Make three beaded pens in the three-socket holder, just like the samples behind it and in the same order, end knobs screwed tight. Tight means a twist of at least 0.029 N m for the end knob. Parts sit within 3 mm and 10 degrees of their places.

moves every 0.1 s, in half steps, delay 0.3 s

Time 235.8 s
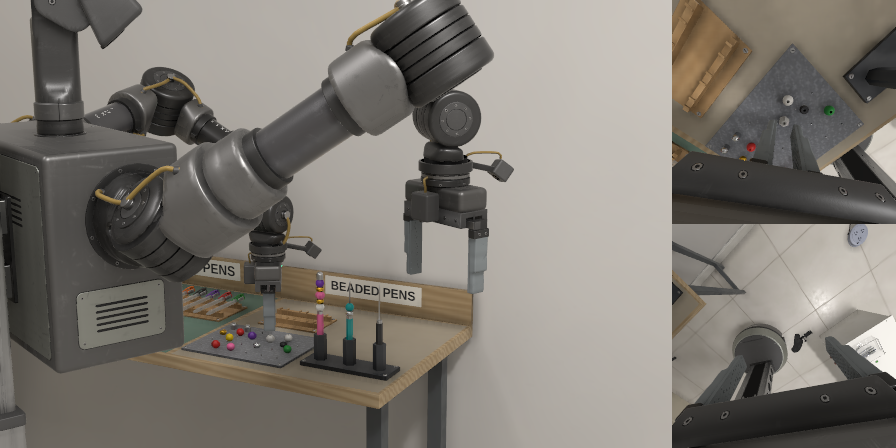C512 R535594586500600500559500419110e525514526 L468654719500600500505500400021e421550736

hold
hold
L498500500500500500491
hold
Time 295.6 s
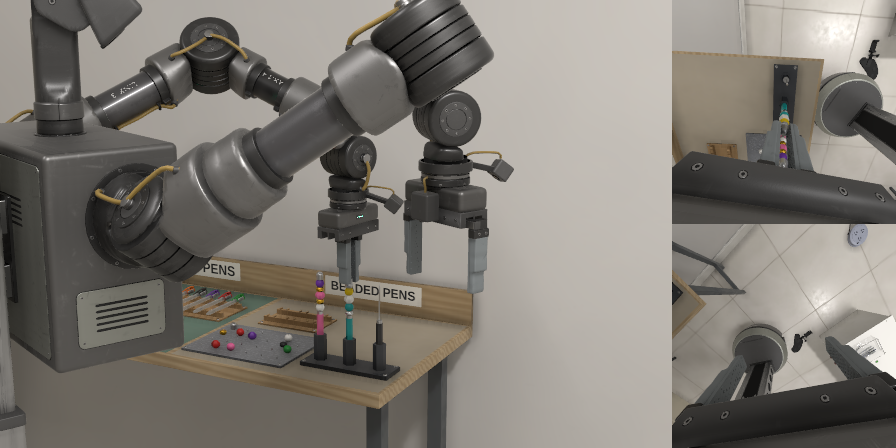C512 R535594586500600500559500419110e525514526 L505622687500600500431500427011e447525699

L500498502500556500500
L500498502500546500500e500500498
L500500500500536500500
L500500500500522500500e500506506
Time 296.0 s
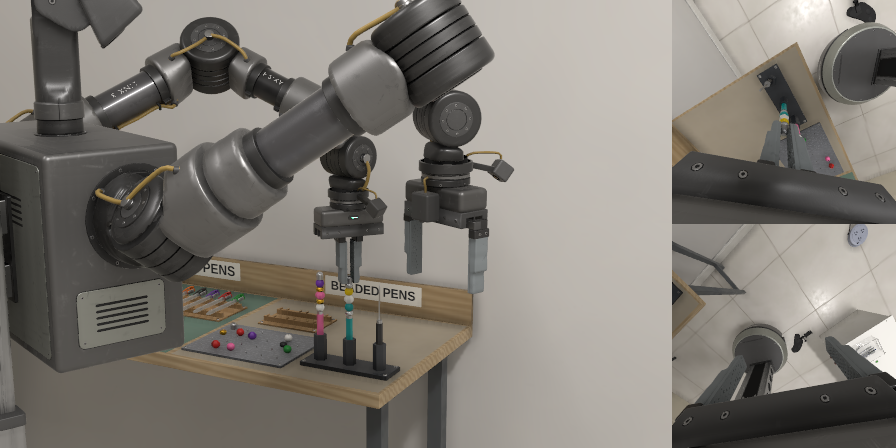C512 R535594586500600500559500419110e525514526 L505622687500600500404500471011e447525699

hold
hold
hold
hold
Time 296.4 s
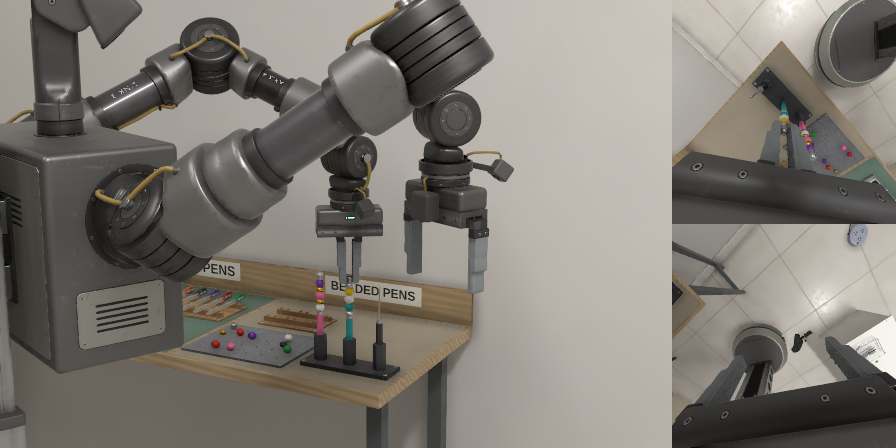C512 R535594586500600500559500419110e525514526 L505622687500600500400500492011e447526699

L498500500500502500510
hold
hold
L500498500
L500486500500496500500
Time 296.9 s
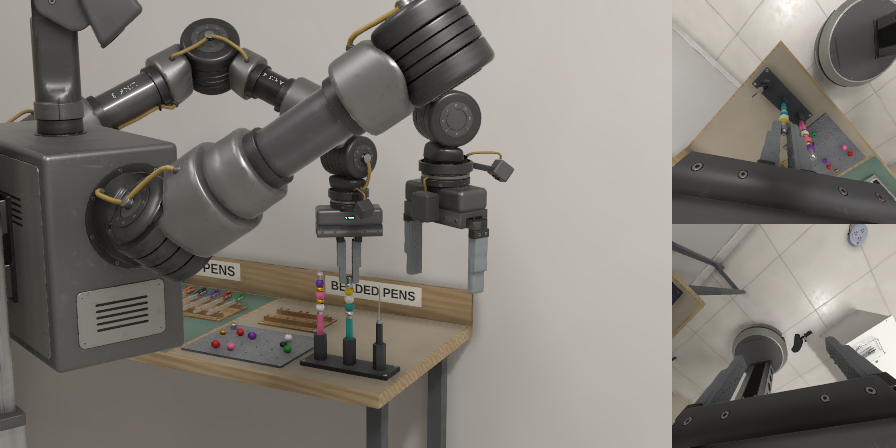C512 R535594586500600500559500419110e525514526 L505622687500600500400500492018e447526699

L498464500500492500500
L492450506500476500500
L478448512500458500500
L468462516500438500500
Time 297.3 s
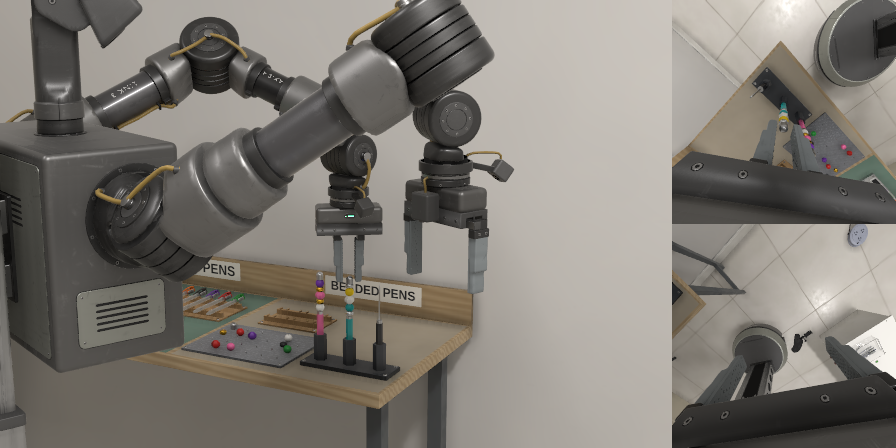C512 R535594586500600500559500419110e525514526 L505620687500600500400500491021e447525699

L466482518500426500500
L464502518500416500500
L462514520500414500500
L456522522500414502500
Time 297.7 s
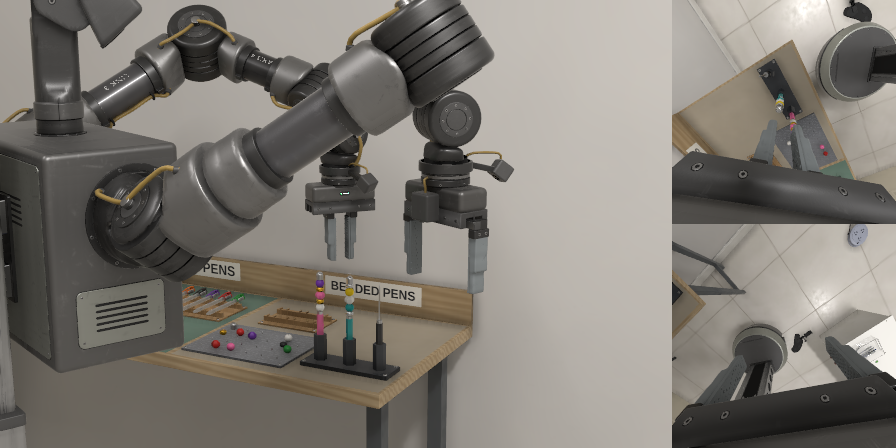C512 R535594586500600500559500419110e525514526 L500611689500600500408500460021e442520702

L448526526500414502500
L440536527500414500500
L434544529500414500500
L428552529500414500500
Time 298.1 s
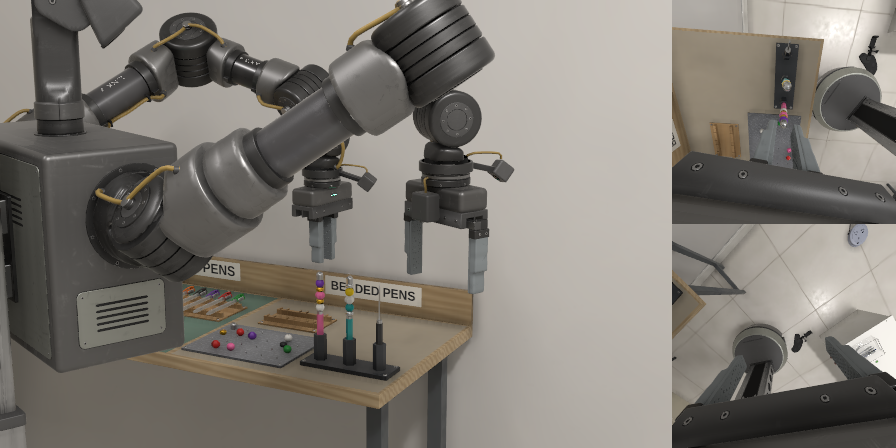C512 R535594586500600500559500419110e525514526 L493614693500600500445500416021e437524711

L422556531500414500500e451540560
L418562531500416500500e447542558
L414566533500420502500e444546556
L410570531498422502500e440554557
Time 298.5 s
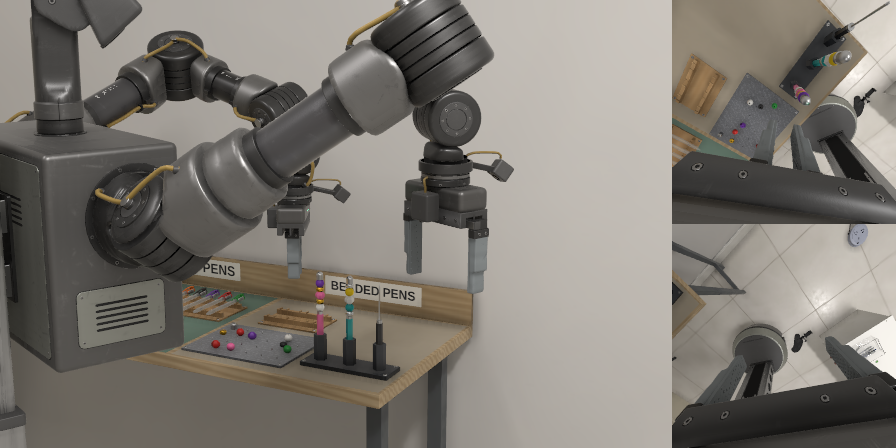C512 R535594586500600500559500419110e525514526 L479623699500600500501500400021e429531724

L410574531498424500500e438558553
L412572531500430500500e438558547
L416568531500434500500e436552541
L428558525500442502500
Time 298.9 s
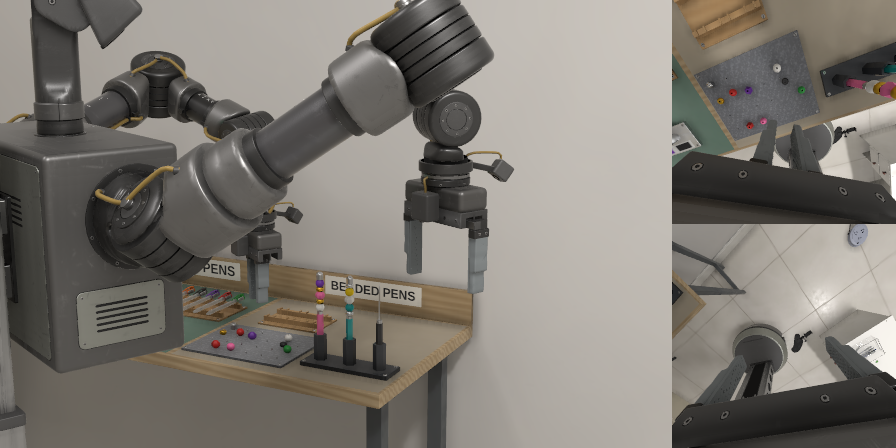C512 R535594586500600500559500419110e525514526 L460638706500600500558500419021e415543738

L444546518500454500500
L464528512500472500500
L482512506500488500500
hold
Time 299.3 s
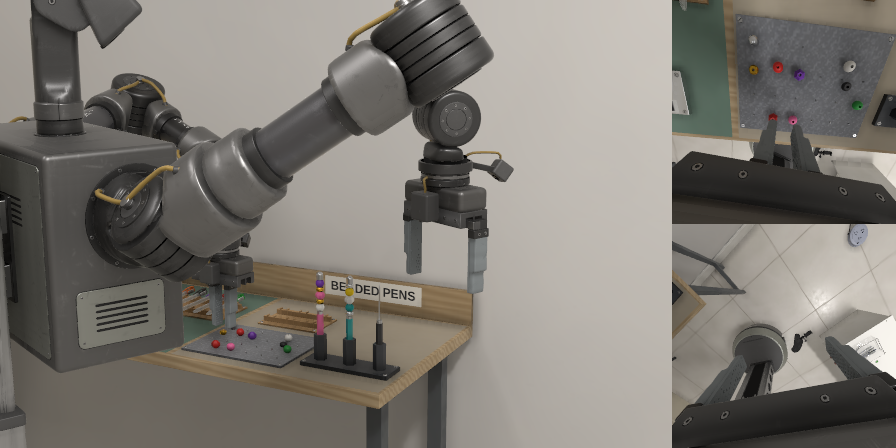C512 R535594586500600500559500419110e525514526 L447649710500600499584500445021e406551743

L502500498
hold
L502502500
L502514500
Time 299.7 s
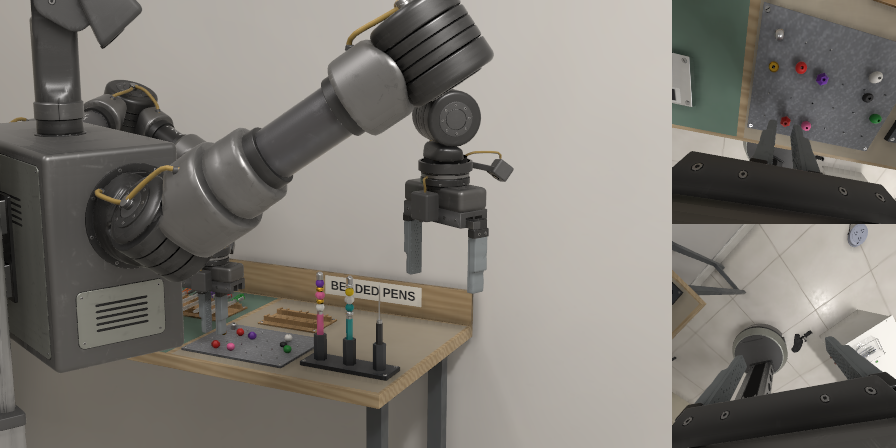C512 R535594586500600500559500419110e525514526 L443652711500600500588500453021e401554745

L504528500
L502534500
L500532500
hold
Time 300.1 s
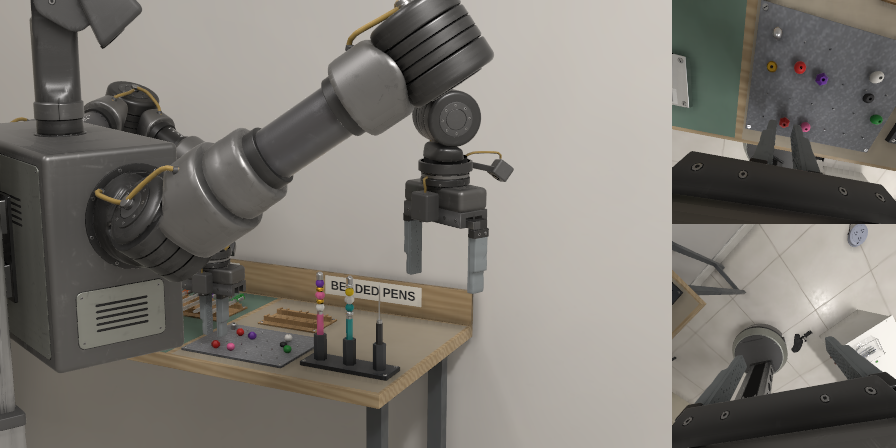C512 R535594586500600500559500419110e525514526 L444654711500600500588500453021e402555745

L500508500
hold
L500500500500500500491
hold
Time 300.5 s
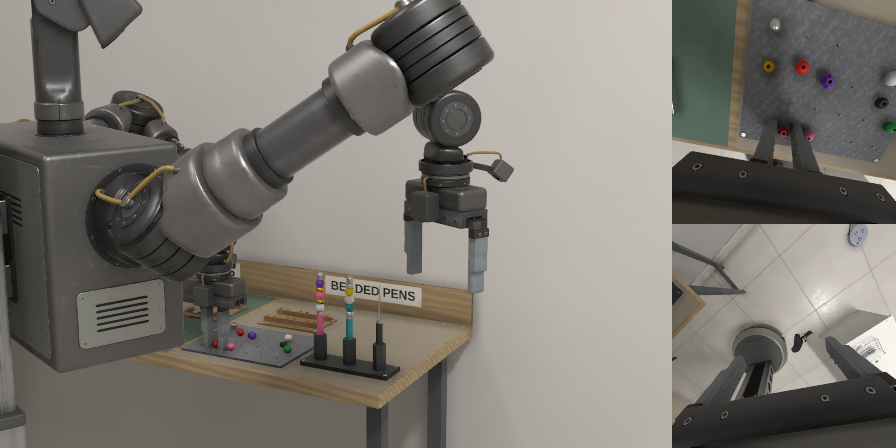C512 R535594586500600500559500419110e525514526 L444659711500600500588500453021e403559745

hold
hold
hold
L500500500500500500497
hold
